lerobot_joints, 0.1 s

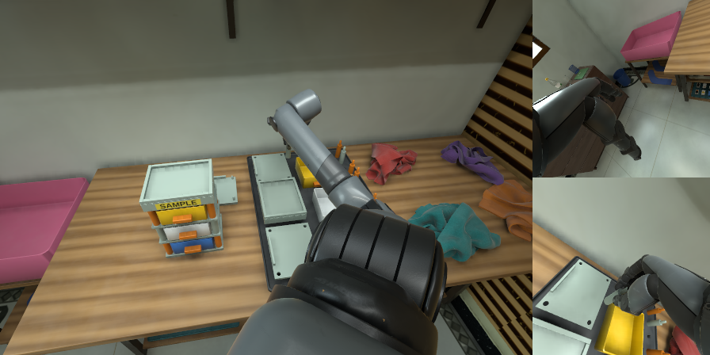R joints -8 46 35 89 25 -73 28, 382 -748 150, 0 -3 -100, 56 -83 2, 8, tips 17 36 123, 25 61 124, 6 59 124, -14 43 56. L joints 10 -9 5 144 -8 -115 -9, 427 269 244, 0 0 -100, -100 0 0, 96, tips 17 13 122, 29 -106 123, 6 -107 125, -18 -107 121. Torso joints 653. Base. Head -61 42. Camera 91 -73 654, 36 -65 -67, -87 -49 0
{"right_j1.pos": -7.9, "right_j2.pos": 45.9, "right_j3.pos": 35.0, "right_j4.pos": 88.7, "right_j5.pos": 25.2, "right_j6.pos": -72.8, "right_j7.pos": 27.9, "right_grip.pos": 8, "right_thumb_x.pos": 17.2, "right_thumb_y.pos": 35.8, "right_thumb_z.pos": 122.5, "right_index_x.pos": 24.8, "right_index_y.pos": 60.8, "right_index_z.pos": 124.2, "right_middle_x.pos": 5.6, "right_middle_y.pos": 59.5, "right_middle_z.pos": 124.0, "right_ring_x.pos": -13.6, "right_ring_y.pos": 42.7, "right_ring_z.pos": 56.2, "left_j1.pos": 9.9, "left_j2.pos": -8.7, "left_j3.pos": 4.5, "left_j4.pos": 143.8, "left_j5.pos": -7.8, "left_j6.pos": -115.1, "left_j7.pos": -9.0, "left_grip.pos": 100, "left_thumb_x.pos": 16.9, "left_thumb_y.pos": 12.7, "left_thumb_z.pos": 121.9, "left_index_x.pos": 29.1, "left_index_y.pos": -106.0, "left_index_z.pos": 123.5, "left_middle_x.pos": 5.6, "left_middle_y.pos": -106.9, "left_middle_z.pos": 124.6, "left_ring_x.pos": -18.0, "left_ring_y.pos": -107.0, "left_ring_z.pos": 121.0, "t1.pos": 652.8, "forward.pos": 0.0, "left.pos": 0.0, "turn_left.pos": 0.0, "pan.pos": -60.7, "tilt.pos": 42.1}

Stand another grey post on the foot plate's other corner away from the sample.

{"right_j1.pos": -6.8, "right_j2.pos": 46.1, "right_j3.pos": 32.8, "right_j4.pos": 90.1, "right_j5.pos": 29.7, "right_j6.pos": -70.8, "right_j7.pos": 21.7, "right_grip.pos": 0, "right_thumb_x.pos": 20.8, "right_thumb_y.pos": 61.8, "right_thumb_z.pos": 110.6, "right_index_x.pos": 23.7, "right_index_y.pos": 45.7, "right_index_z.pos": 118.2, "right_middle_x.pos": 5.6, "right_middle_y.pos": 45.6, "right_middle_z.pos": 117.0, "right_ring_x.pos": -13.4, "right_ring_y.pos": 42.5, "right_ring_z.pos": 56.5, "left_j1.pos": 9.9, "left_j2.pos": -8.7, "left_j3.pos": 4.6, "left_j4.pos": 143.8, "left_j5.pos": -7.8, "left_j6.pos": -115.1, "left_j7.pos": -9.0, "left_grip.pos": 100, "left_thumb_x.pos": 16.9, "left_thumb_y.pos": 12.7, "left_thumb_z.pos": 121.9, "left_index_x.pos": 29.1, "left_index_y.pos": -106.0, "left_index_z.pos": 123.5, "left_middle_x.pos": 5.6, "left_middle_y.pos": -106.9, "left_middle_z.pos": 124.6, "left_ring_x.pos": -18.0, "left_ring_y.pos": -107.0, "left_ring_z.pos": 121.0, "t1.pos": 652.8, "forward.pos": -0.3, "left.pos": 0.0, "turn_left.pos": 0.0, "pan.pos": -60.6, "tilt.pos": 42.1}
